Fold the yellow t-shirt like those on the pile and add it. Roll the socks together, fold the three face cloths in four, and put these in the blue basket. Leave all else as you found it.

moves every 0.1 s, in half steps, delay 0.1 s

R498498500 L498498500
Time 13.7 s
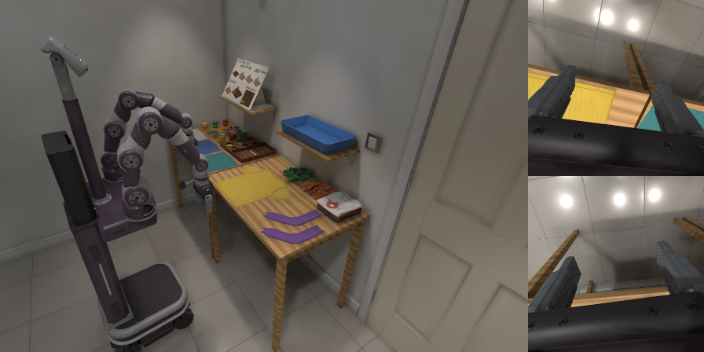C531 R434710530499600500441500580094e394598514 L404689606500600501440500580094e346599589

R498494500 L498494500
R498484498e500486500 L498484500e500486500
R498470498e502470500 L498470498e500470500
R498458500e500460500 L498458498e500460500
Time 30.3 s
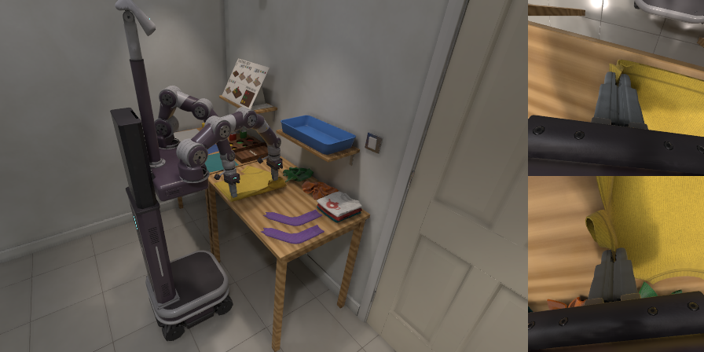C531 R521722615507600497446506584005e481617582 L466732585516596475448530580004e426615603

R474496537498500496500 L489498511483500490500
R474500537498498496500 L489498509483500490500
R474502537498498496500 L489498509483500490500
R476504537498500496500 L491500511483500490500
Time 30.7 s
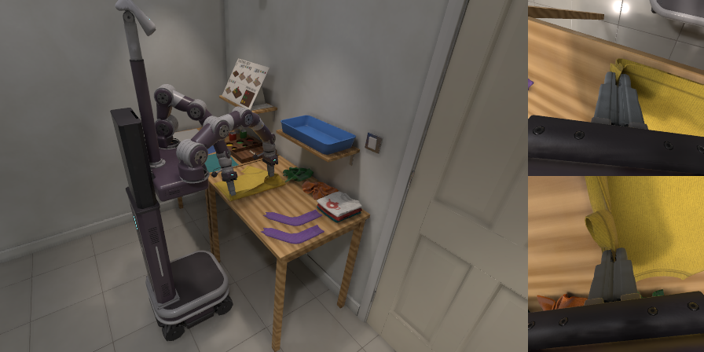C531 R516721623510599494446510584005e476619587 L464731588524590463451544576004e419618609

R476508537498500496500 L491500511483500490500
R474514539500500496500 L491502511483500490500
R472518539500500496500 L491502509483500490500
R474526537499500494500 L491504509485500489500
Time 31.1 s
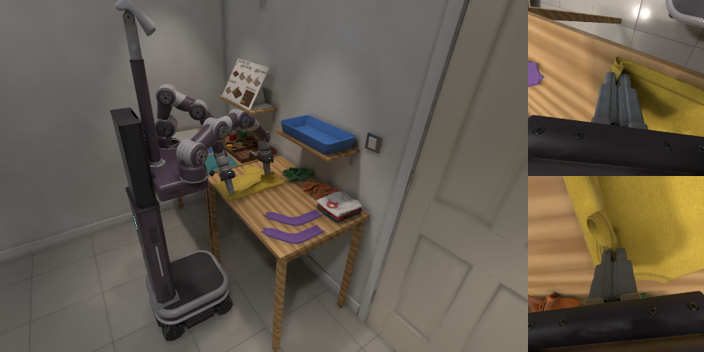C531 R511723632512599492447513583005e471623592 L462731591530582452455557569004e419620615

R477534532497500494500 L491508509485500489500e517520530
R480540526 L493512507487500491500
R486546518 L496514504491500493500
R491538511 L496512500494500497500e511518513
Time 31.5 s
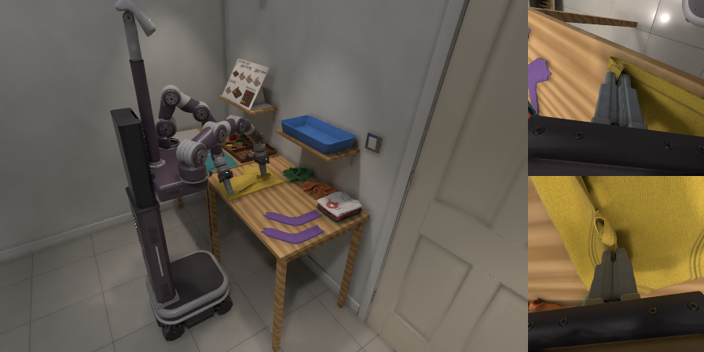C531 R506731639515598490447517583005e467634597 L461733593536574443460568562004e421624621

R496526504500500498500e498520502 L498508498e513512511
R498512500 Le507506505
Re498510496 Le504502502
hold
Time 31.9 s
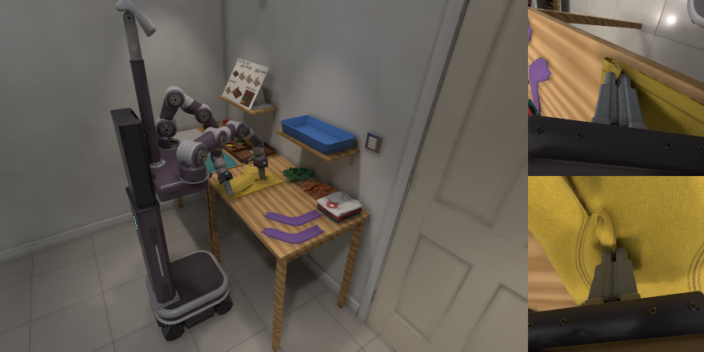C531 R505737641516598490447517583005e467640598 L460735593537571441461570560004e423627623

hold
hold
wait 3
R500500496
hold
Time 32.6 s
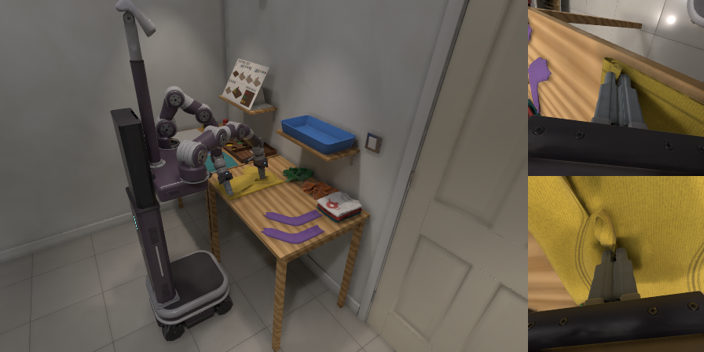C531 R505737641516598490447517583004e467641598 L460735593537571441461570560004e423627623

hold
L500500498
hold
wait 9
R495496509500500500517 L498492500500500498516
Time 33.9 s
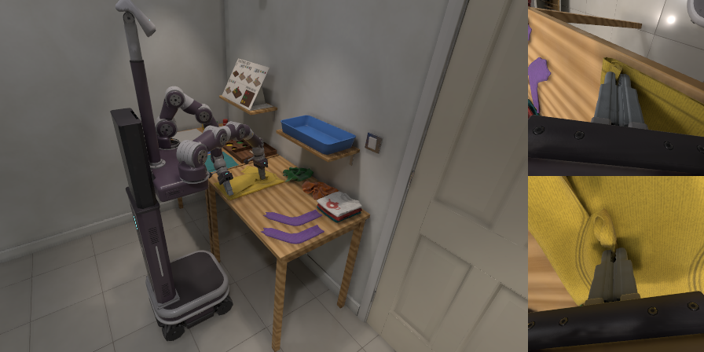C531 R505737641516598490447517583004e467641598 L460735593537571441461570560004e423627623

R488494519502500500522 L494486505500500498522
R478492536508498503500 L484486520e504486522
R469490547515498509503 L475490535500500500503e506486536
R474486537515500511500 L472490545504500504500
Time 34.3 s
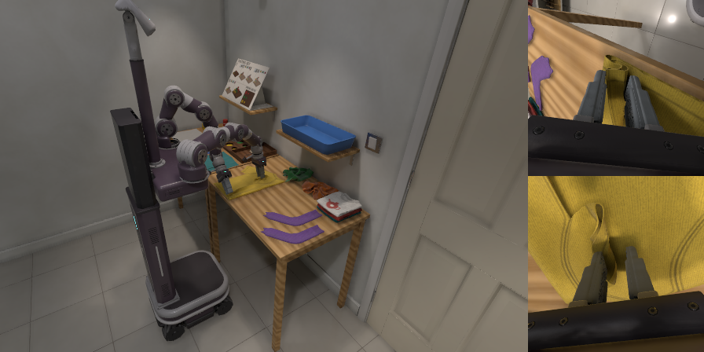C531 R502736647514599494446513583029e465642599 L458733597538571441462570560029e423625625

R482482518513500509503 L473488549511500507503
R486466501509500507500 L475476547515500509500
R487454493505500506503 L477466547519502510500
R485450487503500506500 L481462548519502512500
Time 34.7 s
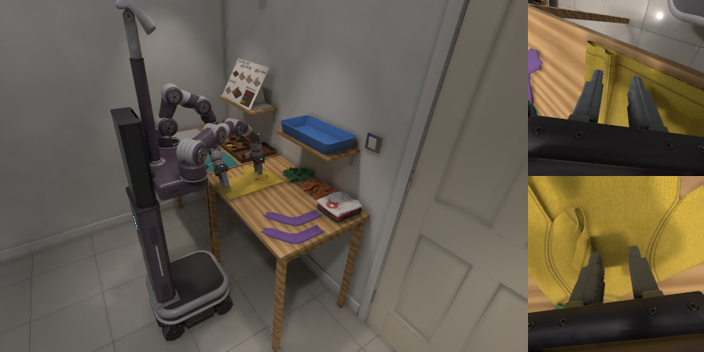C531 R498731651508600502446503584035e465637599 L452729608535577447458564565032e420619632

R482452484503500506500e502470496 L483464550520500514503e503440514
R480462484500500504500 L485472552521500514500
R480472480500500504500 L487478554521502514500
R478478476 L491480553519502512500
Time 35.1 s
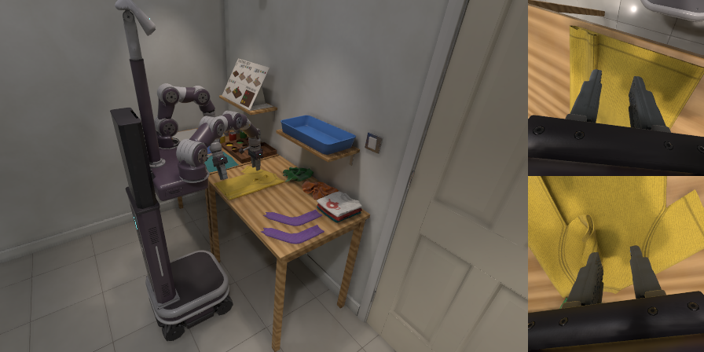C531 R494722648505600503446500584035e463626596 L448722619527587459453549574035e419606634

R477482472498500502500 L493482555519500512500
R475482466496500502500 L496484559521500514500
R474482460 L498484562521500514500
R472486457498500504500 L500486564521500512500
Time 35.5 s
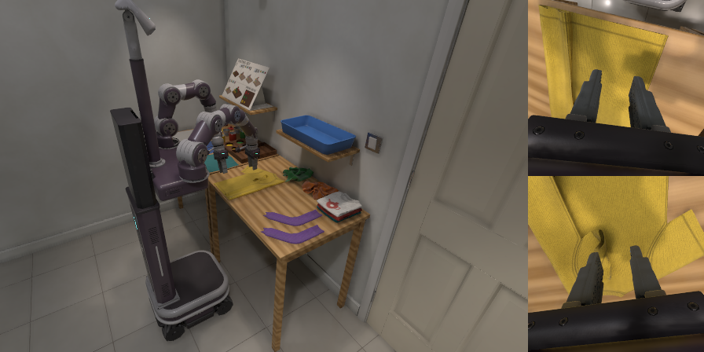C531 R489718642504600502446500584035e461617594 L447719632518594472450533580035e420599637

R469488453 L505486566521500512500
R467488447498500502500 L509488567521500512500
R466490443496500502500 L511490569521500512500
R464492439 L513492571521500512500
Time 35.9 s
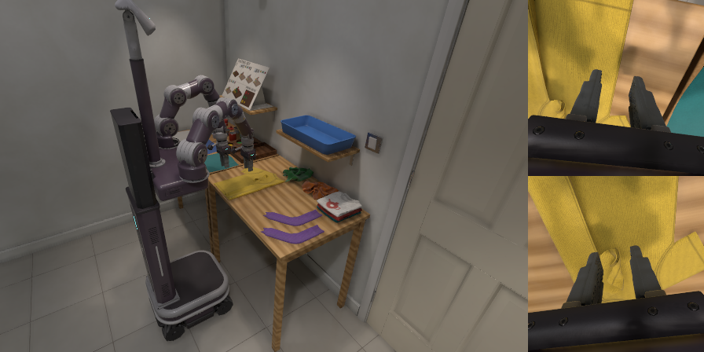C531 R482716631502600502446500584035e459608589 L448716647509599486447517583035e424594642

R464494439498500502500 L513494567519500512500
R471496451498500502500 L511496553515500511500
R481498466 L510498535511500507500
R490500483 L506498518
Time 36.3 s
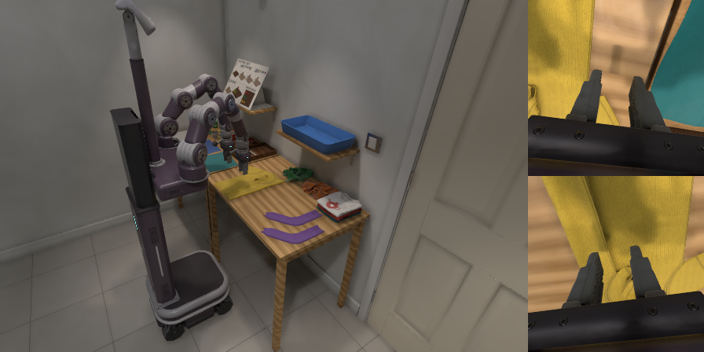C531 R475715620501600501446500584035e456601584 L450715660501600497446503584035e428593646

L502498504504500500500
hold
hold
hold
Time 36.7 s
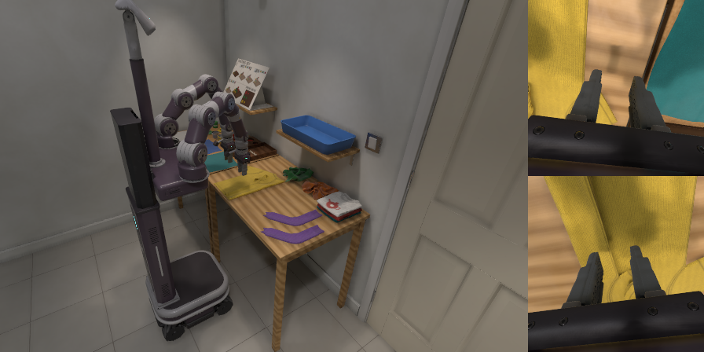C531 R475715619501600500446500584035e456600584 L451715661501600499446501584035e429594646

hold
R482498502 L513500507
R462500506500500500496 L530500517500500500496
R439506512 L549504529
R419510518500500502497 L564510538502500500497
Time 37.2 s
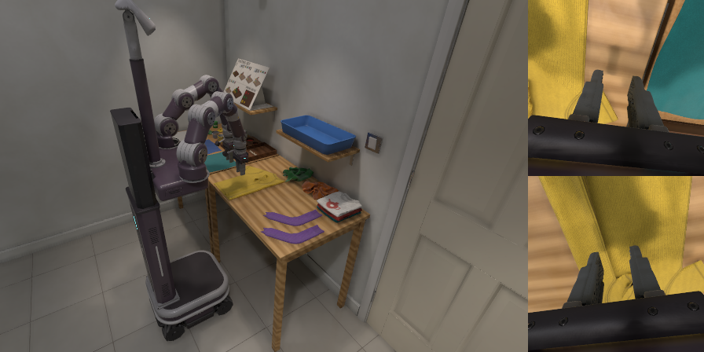C531 R471715620501600500446500584031e453600585 L454716663500600499446501584031e430595647

R416516520 L566518538
R419522518500502502497 L564522536502500500497
R425528516 L561528532
R431534515 L557532528
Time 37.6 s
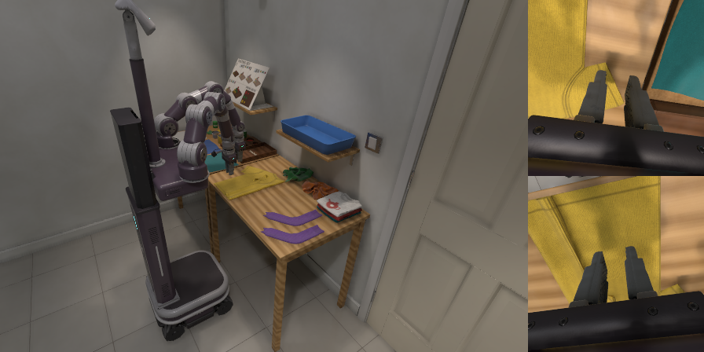C531 R454719624501600500446500584025e443602589 L468719672499600500446500584025e436605649

R437544514 L553544525
R447552511 L544552522
R463548508 L532548515
R476534504 L521534508
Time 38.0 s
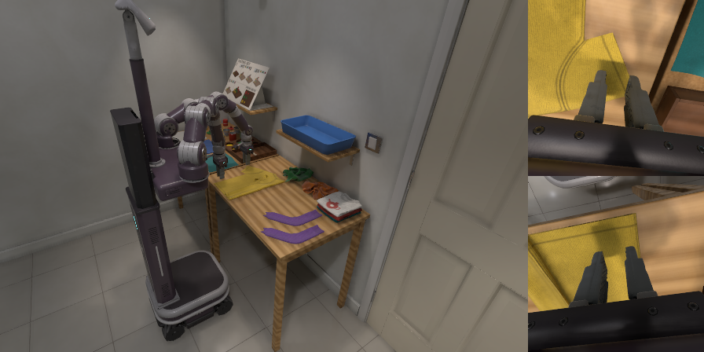C531 R440729628500600499447501585025e435610595 L479729678499600500446500584025e441620652

R488516501 L508516501
hold
L500498498
hold
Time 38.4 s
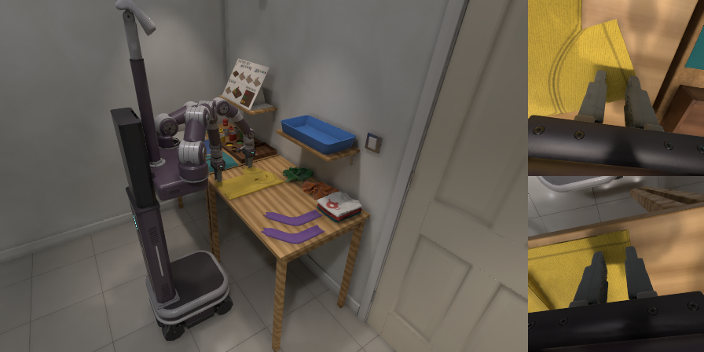C531 R437733629500600500447500585025e433614597 L482734679500600500446500584025e442626652

R500502498
R500508496 L500506496
R502514496 L500514496
R502518496 L500518496
